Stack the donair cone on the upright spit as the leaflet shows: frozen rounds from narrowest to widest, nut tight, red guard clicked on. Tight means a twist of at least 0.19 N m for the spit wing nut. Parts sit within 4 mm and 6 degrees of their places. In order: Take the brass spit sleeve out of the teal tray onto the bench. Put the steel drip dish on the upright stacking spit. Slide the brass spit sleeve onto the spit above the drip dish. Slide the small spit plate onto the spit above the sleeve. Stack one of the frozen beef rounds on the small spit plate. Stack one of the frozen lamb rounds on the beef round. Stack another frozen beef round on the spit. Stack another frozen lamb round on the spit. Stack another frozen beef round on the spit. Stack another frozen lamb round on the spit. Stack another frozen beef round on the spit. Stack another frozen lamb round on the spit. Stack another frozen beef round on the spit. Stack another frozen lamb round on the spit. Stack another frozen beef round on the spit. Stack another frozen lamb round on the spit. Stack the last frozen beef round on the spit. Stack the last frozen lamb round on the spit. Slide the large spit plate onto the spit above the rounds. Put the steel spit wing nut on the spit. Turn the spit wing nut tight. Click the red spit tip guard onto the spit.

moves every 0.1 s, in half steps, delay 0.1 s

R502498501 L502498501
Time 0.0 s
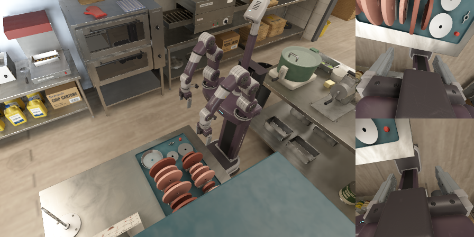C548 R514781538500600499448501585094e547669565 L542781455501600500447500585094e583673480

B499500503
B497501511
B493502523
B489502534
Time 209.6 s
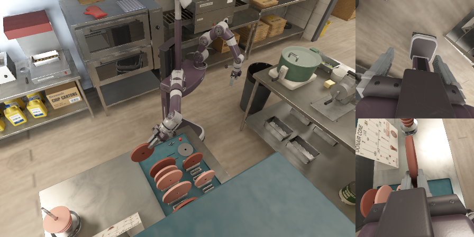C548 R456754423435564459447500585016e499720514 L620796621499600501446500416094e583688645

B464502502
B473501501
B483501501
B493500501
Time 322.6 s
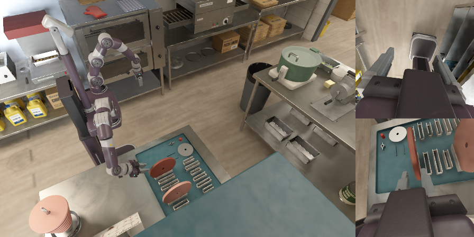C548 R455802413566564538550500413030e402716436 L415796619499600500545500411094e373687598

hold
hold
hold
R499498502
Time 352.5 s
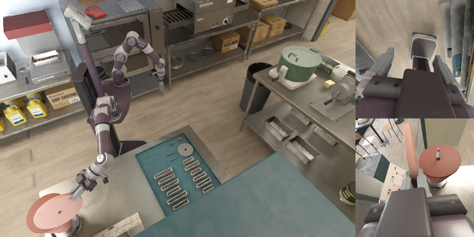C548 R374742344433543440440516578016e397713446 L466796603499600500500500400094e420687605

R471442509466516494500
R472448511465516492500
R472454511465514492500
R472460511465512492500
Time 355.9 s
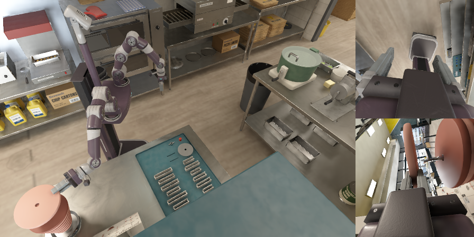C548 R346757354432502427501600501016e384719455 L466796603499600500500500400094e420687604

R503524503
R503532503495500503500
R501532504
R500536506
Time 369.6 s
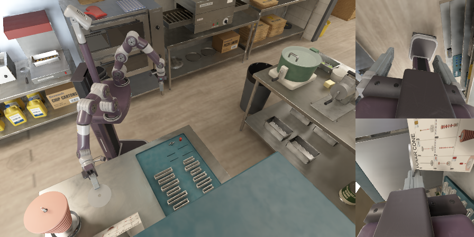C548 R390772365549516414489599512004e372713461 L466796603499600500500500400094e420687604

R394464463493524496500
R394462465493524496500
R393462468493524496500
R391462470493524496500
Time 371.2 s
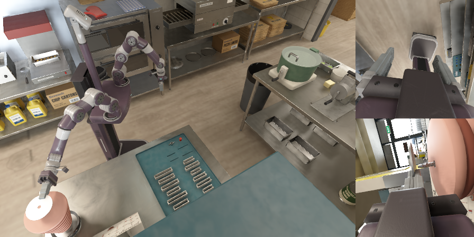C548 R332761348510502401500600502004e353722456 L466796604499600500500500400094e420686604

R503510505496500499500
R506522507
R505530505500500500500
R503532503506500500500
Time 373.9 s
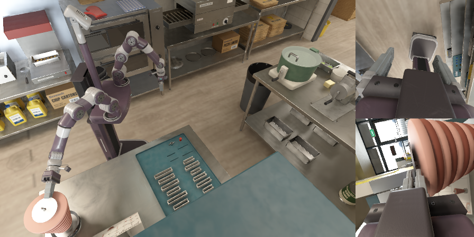C548 R332771354510523403498597523009e353717459 L466796604499600500500500400094e420686604

R497498521513500501500
R499498504506500500500
R501500489
R502500485
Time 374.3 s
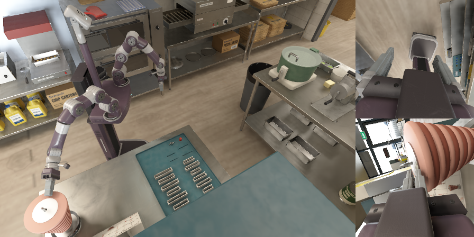C548 R332771355509529405498596529009e353715460 L466796604499600500500500400094e420686604

R502498485
R502498493
R502496500500500500500
hold
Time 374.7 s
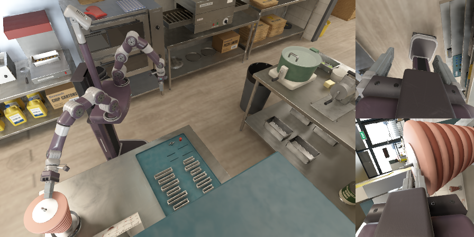C548 R332771353509529405498596529009e353716458 L466796603499600500500500400094e420686604

hold
hold
R500498500
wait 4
R498484523
R495466545
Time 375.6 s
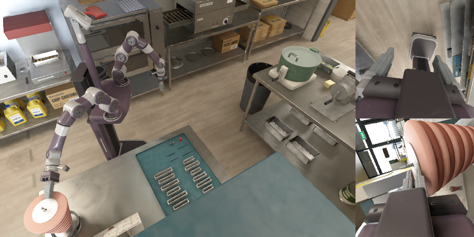C548 R332771353510529405498596529009e353714459 L466796603499600500500500400094e420686604

R495438551
R499416546500498500527
R511408526501498504500
R530416503502496508500
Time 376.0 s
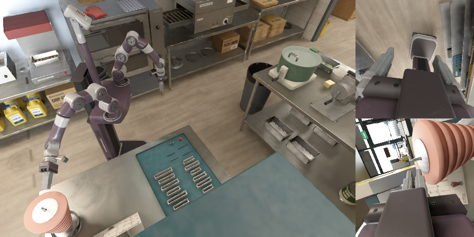C548 R331757363510529405497596528024e357702469 L466796604499600500500500400094e420686604

R563458490502492516500
R590504489502488524500
R601524491501486529500
R600526495501486529500e542510504 Le500498500
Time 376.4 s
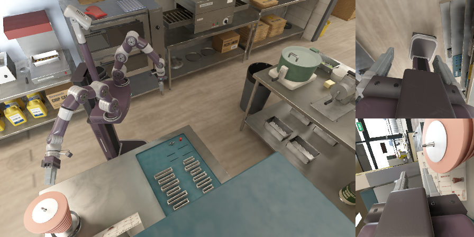C548 R347751361511532406481594529036e365699470 L466796603499600500500500400094e420686604

R589522502502488524500e536510505
R580520504504488522500e533508506 Le498500500
R583524508505486526500
R593528509504482530500
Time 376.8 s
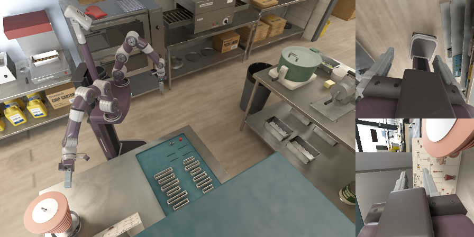C548 R364756361513535407464589529036e371701471 L466796604499600500500500400094e420687604

R599528514504480530500
R596528519506480530500
R592528522506480531500
R590528522506480530500
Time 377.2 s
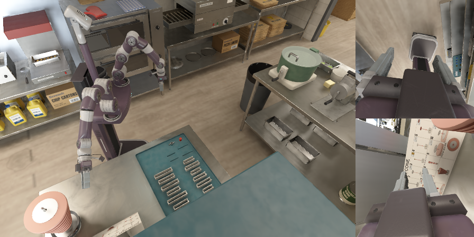C548 R387764364517543411438575524036e381704474 L466796603499600500500500400094e420686604

R588528527506478530500
R586528529506478530500
R583526532507476527500
R581526535507476527500
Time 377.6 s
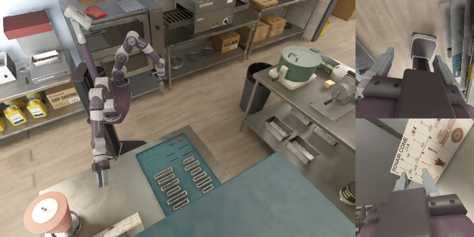C548 R404769368519550415421559517036e386707477 L466796604499600500500500400094e420686604

R577528536506474525500
R576528540506474525500
R575528543508472523500
R576526545507470521500
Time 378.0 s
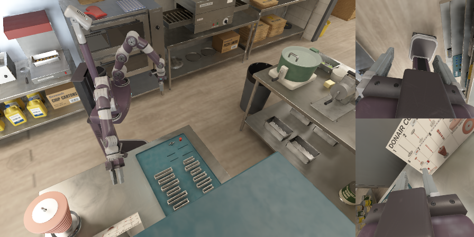C548 R424777377524559423408539502036e392709479 L466796604499600500500500400094e420687604

R572528548509470518500
R569528550509470518500
R567528553509468518500
R565528553509468518500
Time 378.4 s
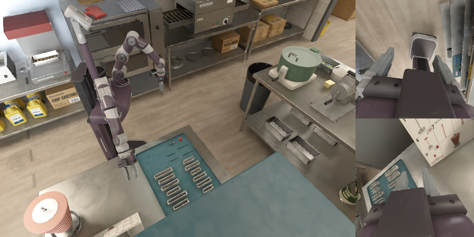C548 R440783387530568433405525482036e398704477 L466796604499600500500500400094e420687604

R562528556509468518500
R558528557506468517500
R556528558506468517500
R553526561506468517500
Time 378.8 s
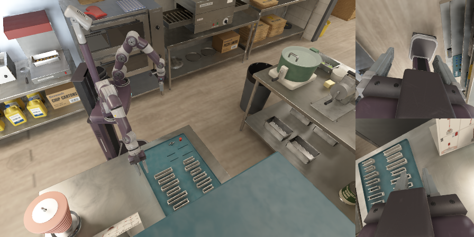C548 R454789399534576444409513461036e406700474 L466796604499600500500500400094e420687604

R551526561506468517500
R547526560506468515500
R535522549505474513500
R524514535504482509500
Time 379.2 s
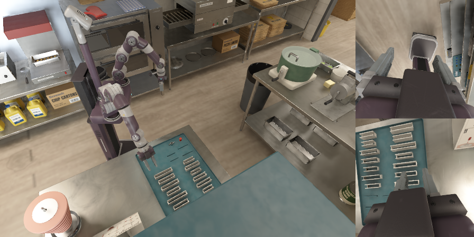C548 R464794410536582455418504443036e413697472 L466796604499600500500500400094e420686604

R516512531503486505500
R513510528501486506500
R519512532502484508500
R527518549505476513500
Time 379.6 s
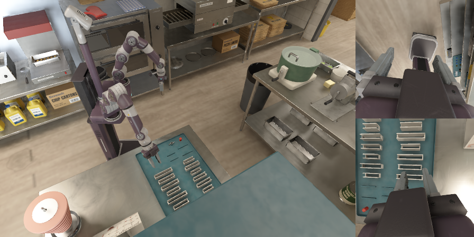C548 R469797417535585460425500433036e417696472 L466796604499600500500500400094e420686604

R534522561506468515500e529508509 Le498502500
R537524565506466515500
R536526577506462517500
R534520574504464515500
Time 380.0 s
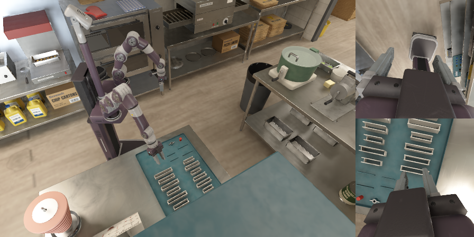C548 R477803430533590471444494417036e425698475 L466796603499600500500500400094e419687604

R528522569504466515500
R526524568504466515500
R524522568504466515500
R520522569503466514500
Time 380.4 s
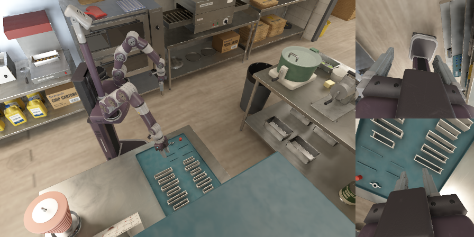C548 R483809445527594481468491406036e432701480 L466796604499600500500500400094e419687604

R517522568503466514500
R515522566503466514500
R513522567503466514500
R511522567503466514500
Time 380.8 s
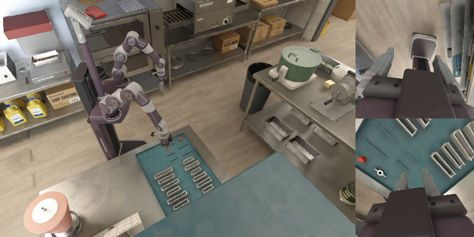C548 R487814460520597490494491401036e438704485 L466796604499600500500500400094e419687604

R509522568503466514500
R507522566505466513500
R502522565505466513500
R502522565503466514500
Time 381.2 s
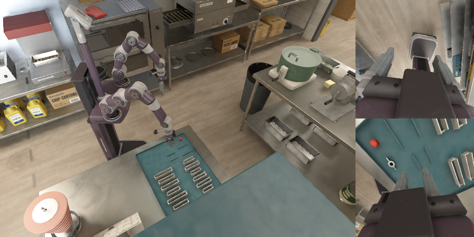C548 R489819473513599496518494402036e442707489 L466796604499600500500500400094e419687604

R500524564503466514500
R498526563505468511500
R497534554504472509500
R498546532501484506500
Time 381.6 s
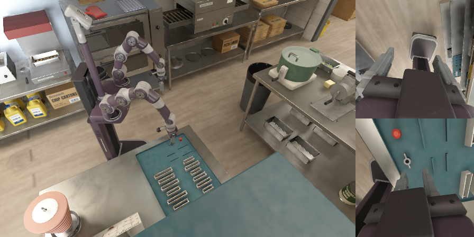C548 R490824487503600500543499410036e447712496 L466796604499600500500500400094e419687604

R499546511500494502500
R497524503
hold
hold
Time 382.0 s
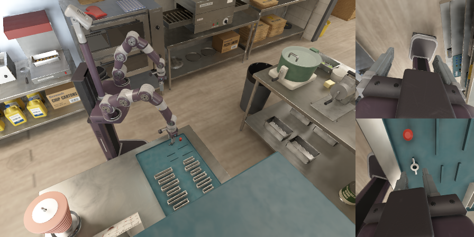C548 R490833491500600501550501413036e451719497 L466796604499600500500500400094e419687604

R498498500
hold
hold
R497500497
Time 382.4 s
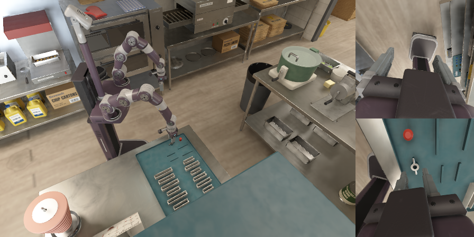C548 R490833491500600501550501413036e451719497 L466796604499600500500500400094e419687604

R497500497
hold
hold
R496516501
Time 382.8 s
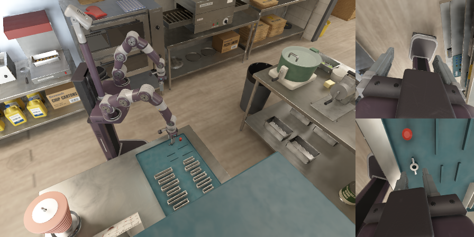C548 R489833491500600501550501413036e451719497 L466796604499600500500500400094e419687604

R494534501498502499500
R494540501
R497534503
R497532503
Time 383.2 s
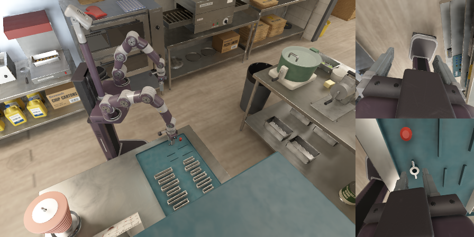C548 R489841491500600500549500413036e454725497 L466796604499600500500500400094e419687604

R498530500
R498518500
hold
R498498500
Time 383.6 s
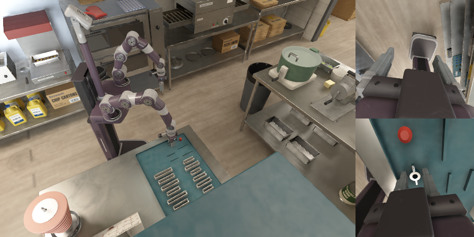C548 R489846491500600500549500413036e455728497 L466796604499600500500500400094e419687604

R498498500500500500464
hold
R498498500
hold
R498494500
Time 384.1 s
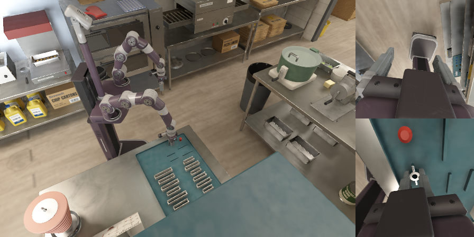C548 R489846491500600500549500413021e455728497 L466796604499600500500500400094e419687604

R498470500
R498446500
R498440500
R498448500
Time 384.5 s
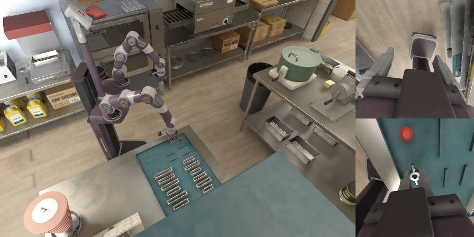C548 R489837491501600500549500413021e452721497 L466796604499600500500500400094e419687604

R500470500
hold
R498498499
hold
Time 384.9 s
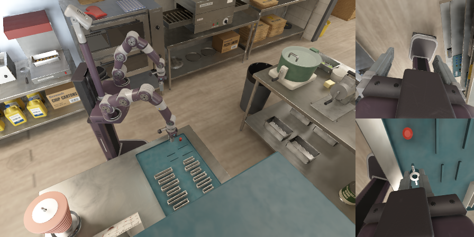C548 R489833491500600500549500413021e451718498 L466796604499600500500500400094e419687604

hold
R498492500 L496492501
R499482502e502486501 L498482500e502484500
R499470502e502474501 L498472500e506472500
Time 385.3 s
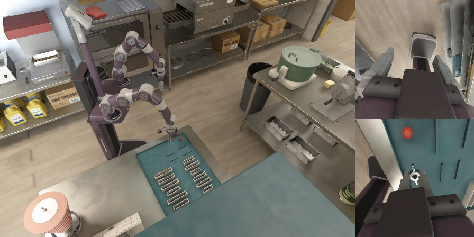C548 R489832491500600500549500413021e451718497 L466795604499600500500500400094e419686604

R498462500e502464500 L498462500e506462500
R498454500e500458500 L498454500e500458500
R498442500e498450500 L498444500e496454501
R498442500e498450500 L496444501e496452501
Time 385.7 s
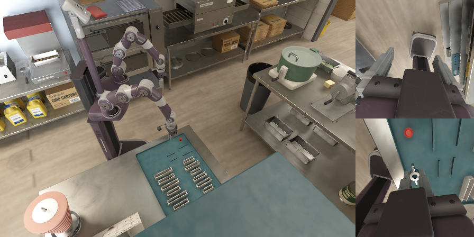C548 R489823491500600500549500413021e451710498 L466786604499600500500500400094e419678604

R498450500e500456500 L498452500e502456500
R498458500e502460500 L498458500e504460501
R498458500e502460500 L500458500e504458499
R498456500e502458500 L498456500e504458499
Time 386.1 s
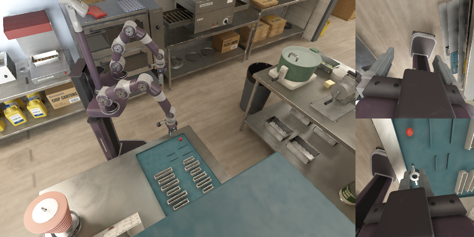C548 R489813491500600500549500413021e451699498 L466775604499600500500500400094e418668604

R498452500e500456500 L496454501e502456500
R498452500e500458500 L498452500e500456500
R498454500e500460500 L498456500e502460500
R498460500e502464500 L498462500e504462501
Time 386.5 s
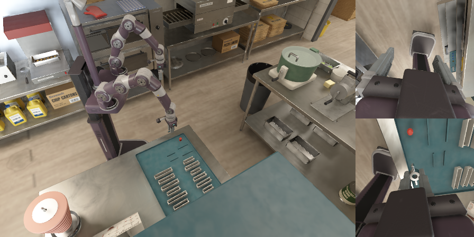C548 R489802491500600500549500413021e450687498 L466764604499600500500500400094e418656604

R498460500e502462500 L498460500e502462500
R498458500e502460500 L498456500e502460500
R496456501e502458500 L496456501e502458500
R496456501e502458500 L496458501e504458501
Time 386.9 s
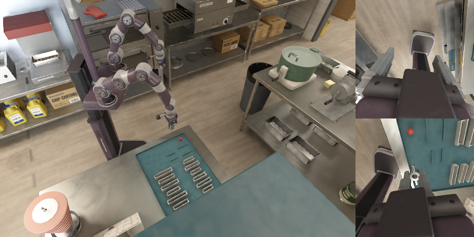C548 R489793491500600500549500413021e451678498 L466755604499600500500500400094e418647604

R498456500e502460500 L498458500e506458500
R500464500e504466499 L498464500e508462500
R498474500e504476499 L498476500e508472500
R498486500e502488500 L498486500e506486500
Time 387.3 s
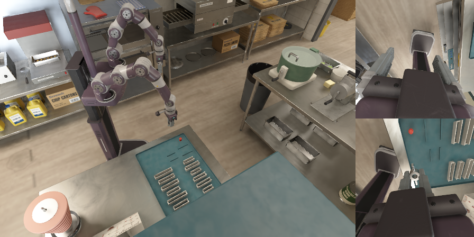C548 R489785491500600500549500413021e451671498 L466748604499600500500500400094e419639604

hold
hold
hold
hold
B498499501
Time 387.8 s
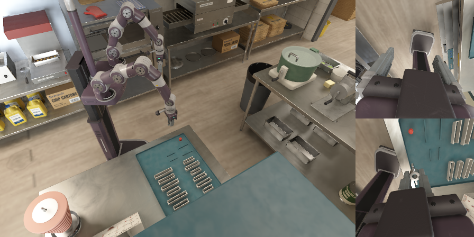C548 R489785491500600500549500413021e451670498 L466748604499600500500500400094e419638604

B491495505
B483490510
B474485515
B466480520
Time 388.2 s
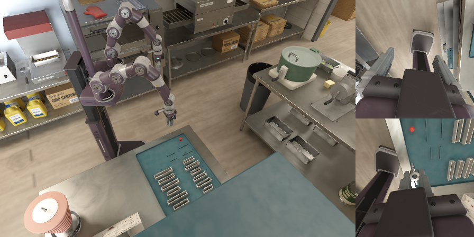C548 R486785491500600500551500414021e448670497 L461748603499600500502500400094e415638603

B460476524
B454472528
B449469530
B446467532
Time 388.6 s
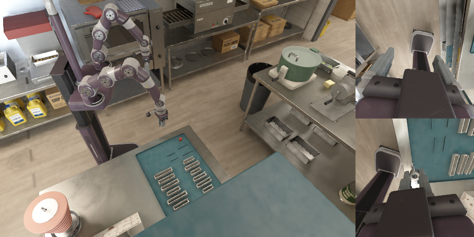C548 R469785488500600500558500419021e431670490 L434748598499600500511500401094e387638593

L498498499 B444466534
B443465535
B443464535
B444465534
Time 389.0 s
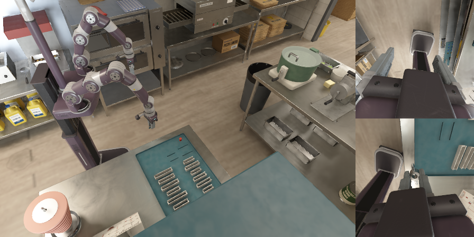C548 R453785484500600500565500424021e418670484 L408748590499600500520500402094e366638583

B447468532
B451471529
B456474526
B463477522
